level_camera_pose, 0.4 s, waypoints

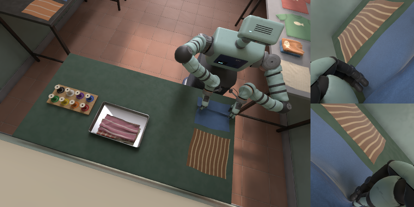R 403 942 417, -1 100 -3, -28 -3 -96, 0, tips 10 38 105, 18 39 104, 4 45 107. L 590 935 372, -1 100 -2, 28 2 96, 34, tips 13 -16 104, 18 -62 106, 4 -62 105. Base. Camera 1754, 7 91 42, 100 -8 0
R601736354499600497472497404000t500500500i500500500m500500500 L647734343499600498528502596034t500500500i500500500m500500500 B500500500

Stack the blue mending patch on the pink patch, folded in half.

R601736354499600497472497404042t504472499i499529500m500519498 Li501499500
